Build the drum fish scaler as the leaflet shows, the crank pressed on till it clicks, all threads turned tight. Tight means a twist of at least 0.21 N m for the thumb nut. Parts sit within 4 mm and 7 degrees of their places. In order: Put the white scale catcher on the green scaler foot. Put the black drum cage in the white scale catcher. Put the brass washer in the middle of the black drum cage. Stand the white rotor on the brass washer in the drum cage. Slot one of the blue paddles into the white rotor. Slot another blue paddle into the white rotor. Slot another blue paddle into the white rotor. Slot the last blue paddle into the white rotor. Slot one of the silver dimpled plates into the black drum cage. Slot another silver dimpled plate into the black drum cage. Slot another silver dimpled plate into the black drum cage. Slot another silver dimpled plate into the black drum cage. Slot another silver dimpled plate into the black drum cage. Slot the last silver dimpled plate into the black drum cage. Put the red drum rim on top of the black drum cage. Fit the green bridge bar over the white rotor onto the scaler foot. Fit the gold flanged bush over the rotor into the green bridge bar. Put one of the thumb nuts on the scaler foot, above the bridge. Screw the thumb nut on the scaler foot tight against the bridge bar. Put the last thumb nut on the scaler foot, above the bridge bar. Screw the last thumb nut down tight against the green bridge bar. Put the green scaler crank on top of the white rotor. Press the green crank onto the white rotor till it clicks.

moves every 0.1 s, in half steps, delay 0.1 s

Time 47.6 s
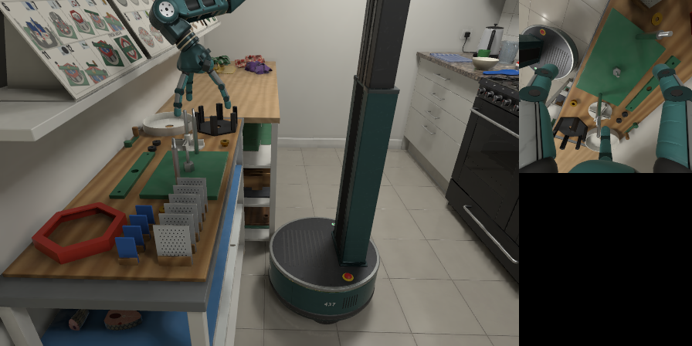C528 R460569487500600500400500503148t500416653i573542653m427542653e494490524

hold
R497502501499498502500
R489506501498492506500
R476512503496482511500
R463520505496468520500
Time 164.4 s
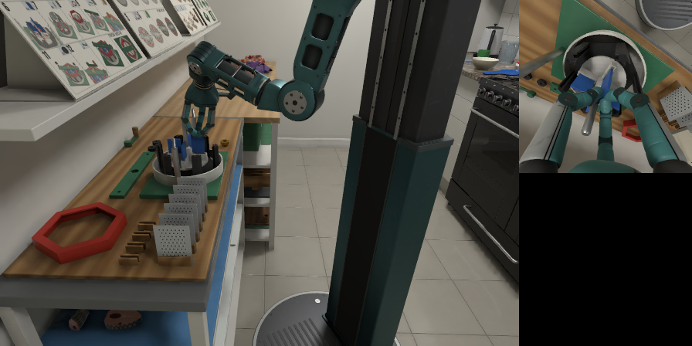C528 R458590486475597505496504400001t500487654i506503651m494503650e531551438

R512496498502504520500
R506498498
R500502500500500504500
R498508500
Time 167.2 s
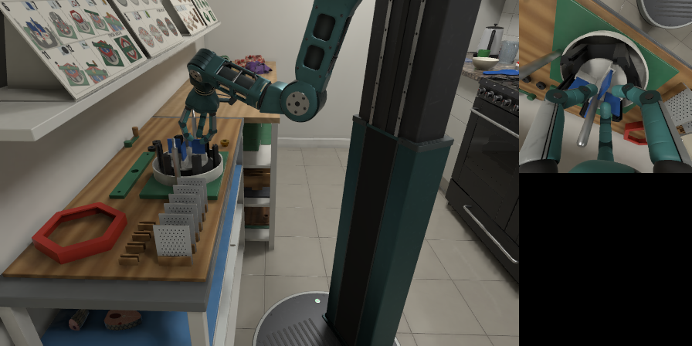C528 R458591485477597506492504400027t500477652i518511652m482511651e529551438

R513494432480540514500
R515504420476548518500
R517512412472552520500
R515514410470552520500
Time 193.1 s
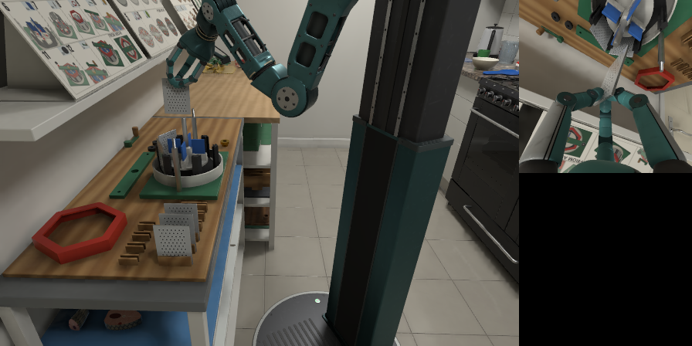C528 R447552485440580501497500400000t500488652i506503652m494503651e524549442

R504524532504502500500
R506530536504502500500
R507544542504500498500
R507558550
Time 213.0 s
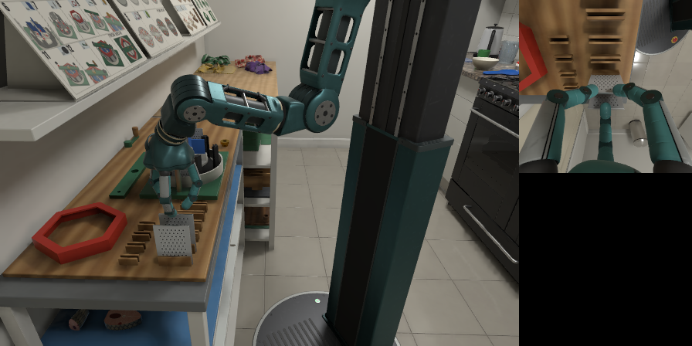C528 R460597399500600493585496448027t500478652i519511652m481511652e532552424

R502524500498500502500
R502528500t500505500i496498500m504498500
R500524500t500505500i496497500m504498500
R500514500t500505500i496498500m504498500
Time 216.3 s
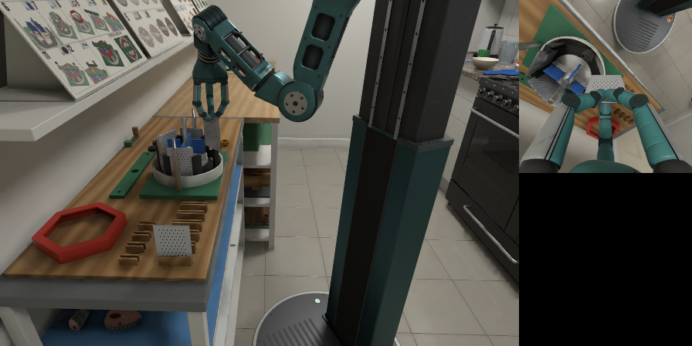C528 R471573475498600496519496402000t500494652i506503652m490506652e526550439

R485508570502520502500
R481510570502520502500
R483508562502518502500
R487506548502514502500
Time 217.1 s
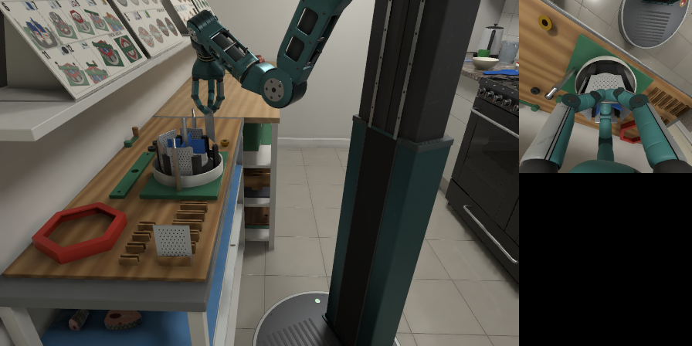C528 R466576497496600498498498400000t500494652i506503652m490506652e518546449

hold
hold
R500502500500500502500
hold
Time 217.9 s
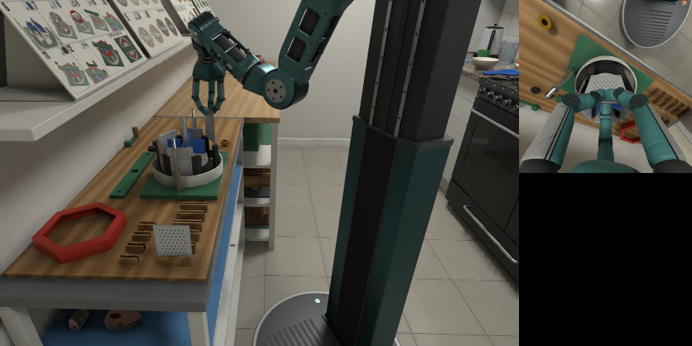C528 R467577497495600498498498400000t500494652i506503652m490506652e519547448

R500508500
R500510500
hold
hold
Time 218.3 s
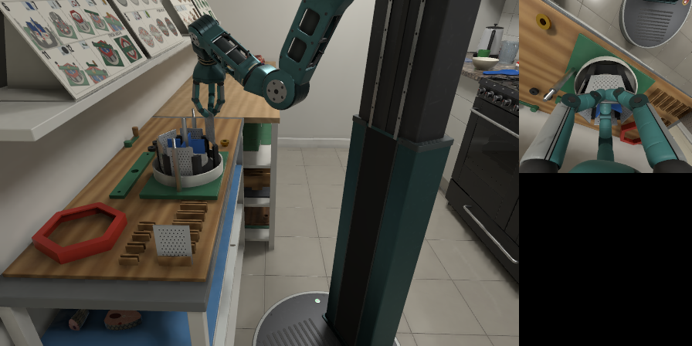C528 R466578497495600498498498400000t500494652i506503652m490506652e519547448

hold
R500500500502500502500
R500504500
R500514500
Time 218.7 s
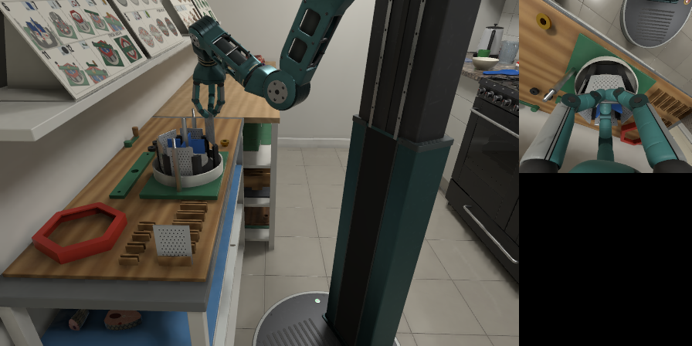C528 R466579497495600499498499400000t500494652i506503652m490506652e520547448

R500524500
R502532498
R502534498
R500536500
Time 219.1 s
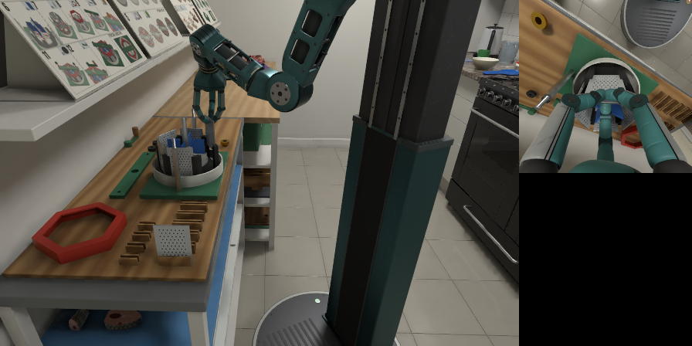C528 R467584497495600499498499400000t500494652i506503652m490506652e521548447

R500538500
R500540500
R500538500
R500526500
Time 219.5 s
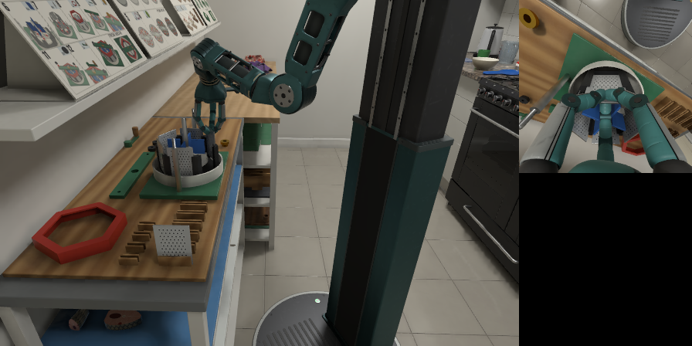C528 R466593497495600499498499400000t500494652i506503652m490506652e523549446

R500516500
hold
hold
Ri476486481
Rt500512492i484491488m519489487
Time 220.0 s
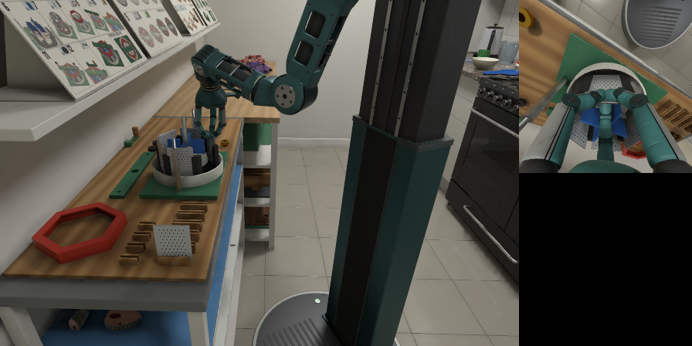C528 R466596497495600499498499400000t500494652i506503652m490506652e524549445

Rt500496498i500500497m503498496
Rt500486501i512507501m493504500
Rt500485501i514508501m491505500
R500500500t500486502i514508502m491505501
Rt500495501i507504501m495503501
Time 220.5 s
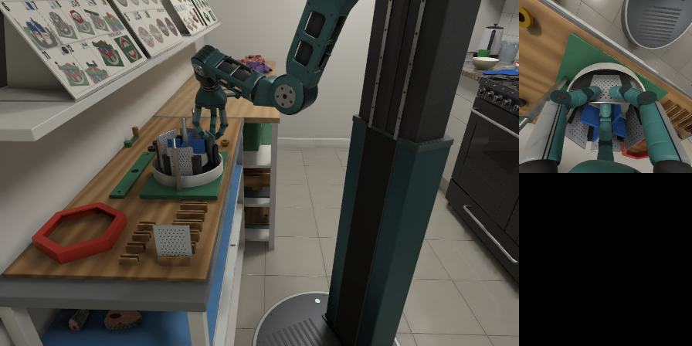C528 R466596497495600499498499400021t500480652i516509652m484509652e524549445

R500496500i501501500
R500480500t500501500
R500462496500498500500t500501500i499499500m501500500
R498462474502486500500
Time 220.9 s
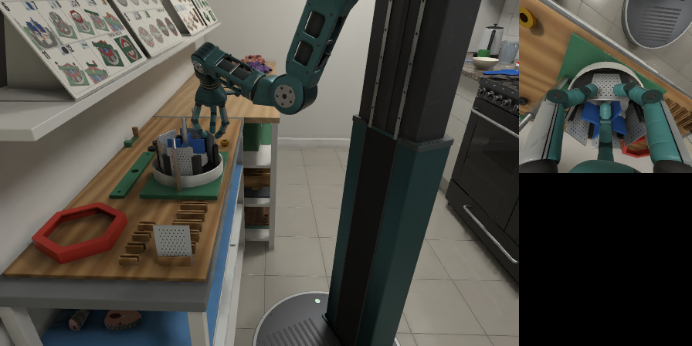C528 R466593497494600499498499400029t500477653i520511652m480511653e524549445

R495472446506472502500
R495484418508458504500
R495492402510448504500
R495496394510444504500
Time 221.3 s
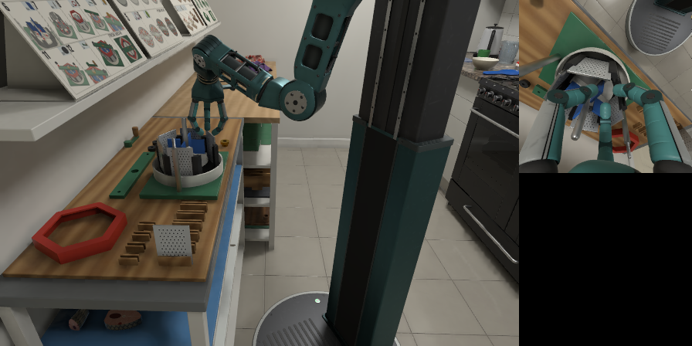C528 R465588481492600503527505404027t500478653i519511652m481511652e532552437

R495498394510444506500
R493502394510444506500
R493504394510444506500
R493506394510444506500
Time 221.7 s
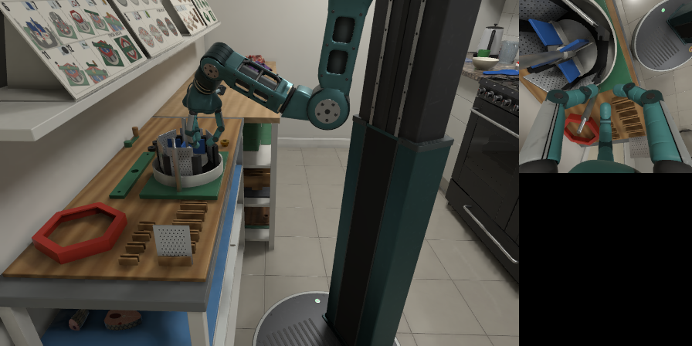C528 R464587459486599508563515424027t500478653i519511652m481511652e545553431

R495506394512444506500
R495506394512444506500
R495506392510442508500
R493508394510442508500
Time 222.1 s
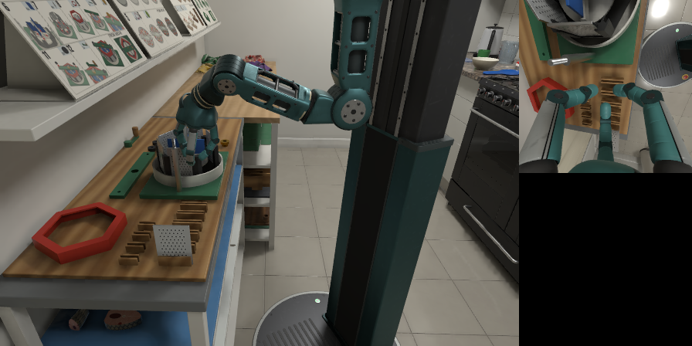C528 R462588438479597510586523454027t500478653i519511652m481511652e552553432

R495510396512444508500
R495512394512446508500
R495514394512444508500
R497516394512444508500
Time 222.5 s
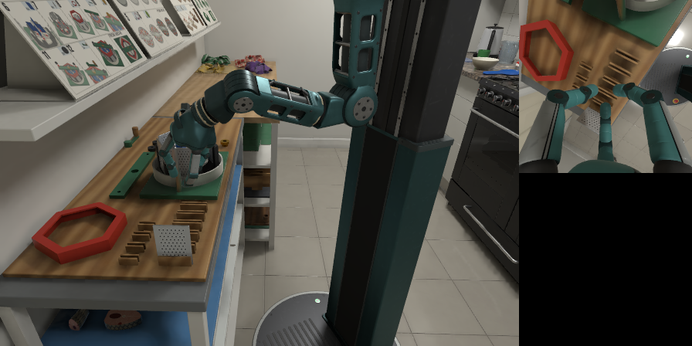C528 R461590416470595510595531495027t500478653i519511652m481511652e555552435

R497520396512446508500
R497522406512450508500
R497524418510456506500
R497524436508466506500
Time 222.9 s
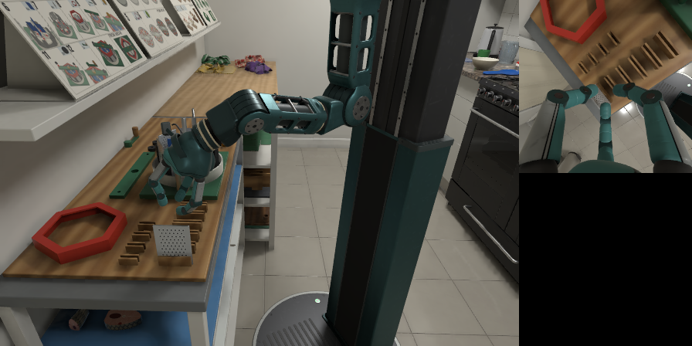C528 R460594395461592506587535534027t500478653i519511652m481511652e552553435

R499520454506476504500
R500510476502486502500
hold
hold
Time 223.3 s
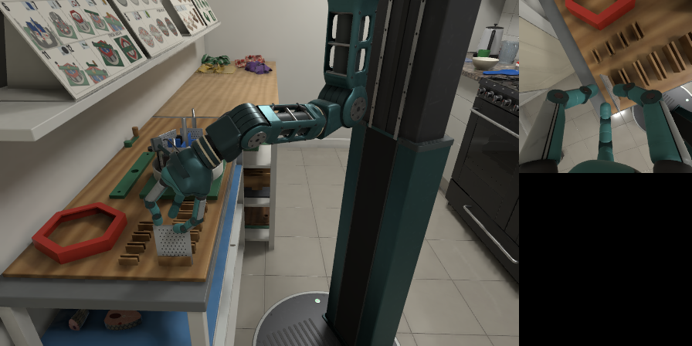C528 R460597386458591504580535549027t500478653i519511652m481511652e550553434

hold
R500512500498500498500t500503500i498499500m502499500
R498524500t500505500i496498500m504498500
R498528502498500498500t500505500m504498500
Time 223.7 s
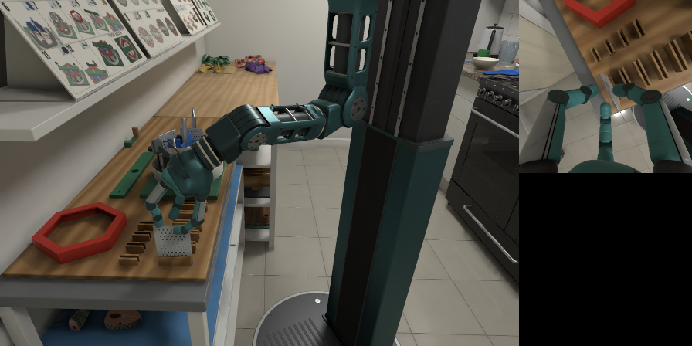C528 R460599386459591503580535548025t500479653i518511652m482510652e550553434

R500524500t500505500i496498500m504497500
R500516500t500505500i496498500m504497500
Rt500505500i496498500m504497500
Rt500505500i496498500m505497500
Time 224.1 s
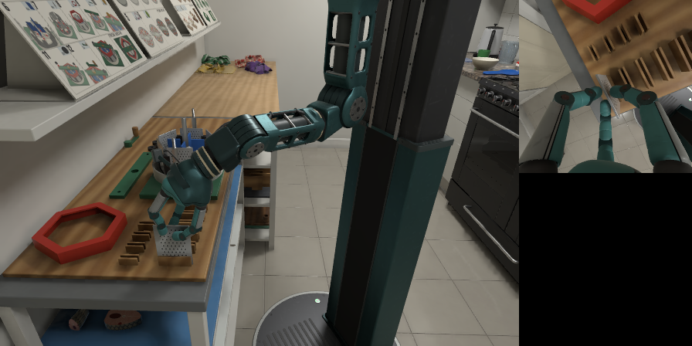C528 R460603387459591502580535548014t500486653i514508652m487508653e550553434

Rt500505500i496498500m505497500
Rt500505500i496498500m505497500
Rt500501500i500500499m505497500
Rt500502499i498499499m504498499
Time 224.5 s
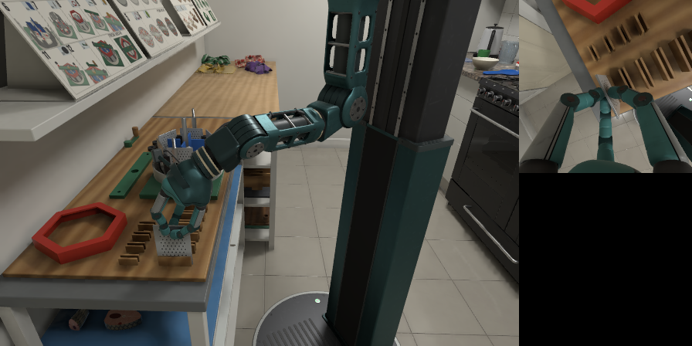C528 R460603387459591502580535548005t500491653i512507653m491505653e550553434

Rt500509495i488493493m510494493
Rt500517490i478487486m519489485
R500496500t500521487i472484480m525485479
R500480500
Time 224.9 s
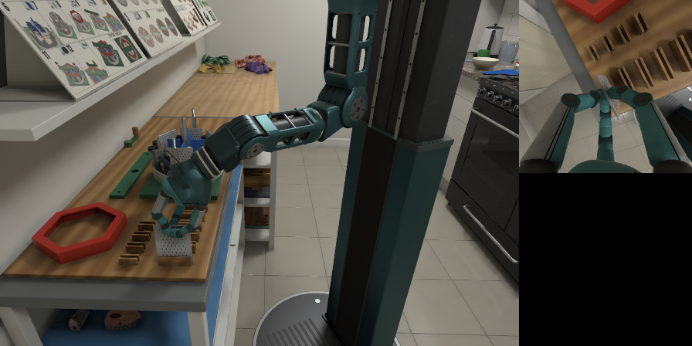C528 R460603387459591502581535548001t500493652i510506652m494503652e550553434

R502464502
R500458510500506498500
R500460524500516496500
R499464548500532492500
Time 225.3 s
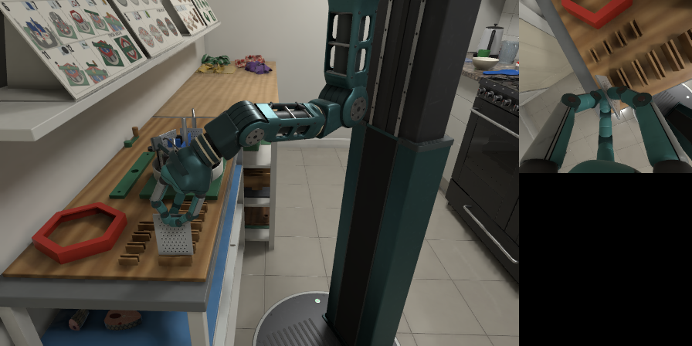C528 R460596388460592503582534546000t500494651i510506652m494503652e550553434

R499470572500548488500i474485481
R499472586500558486500
R501470592500562486500
R501468594500562488500
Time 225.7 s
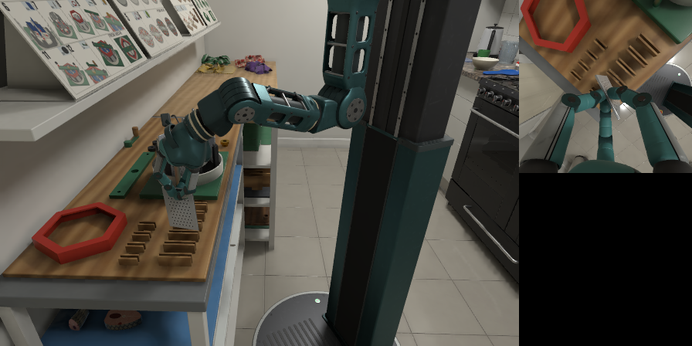C528 R461590404472595515596526513000t500494651i510506652m494503652e549553433

R501468594500564490500
R501470594502566492500
R503470592504564492500
R503472592504564494500
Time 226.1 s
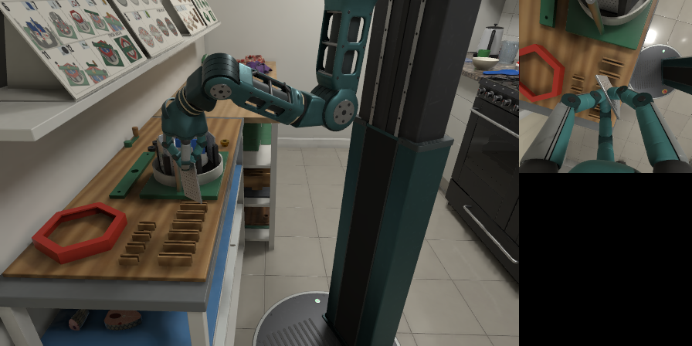C528 R462583424488596523593519467000t500494651i510506652m494503652e543553430

R501472594506564496500
R501474594508564496500
R503476594508566498500
R503480594510564500500
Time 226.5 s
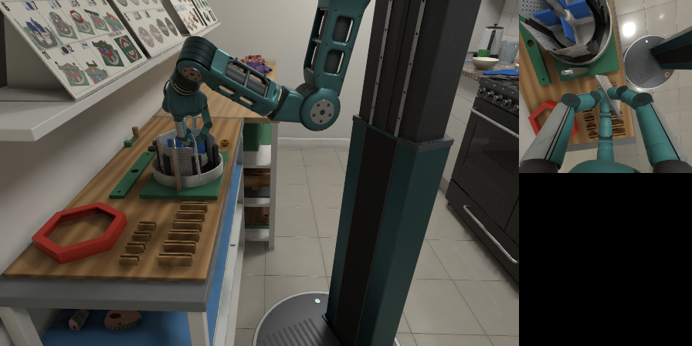C528 R463577447505596528564519425000t500494651i510506652m494503652e531552428

R501484592512562500500
R501488582512554500500
R499494572512548500500
R499500566512542502500
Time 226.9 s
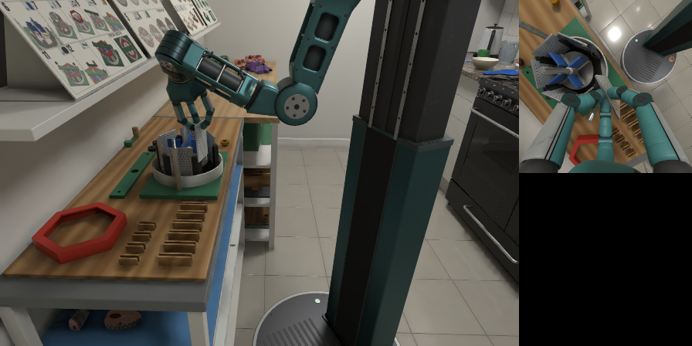C528 R464575463516594531533524409000t500494651i510506652m494503652e523550430

R499504562512538502500
R501506552510534502500
R501504542508526502500
R500502524506514502500
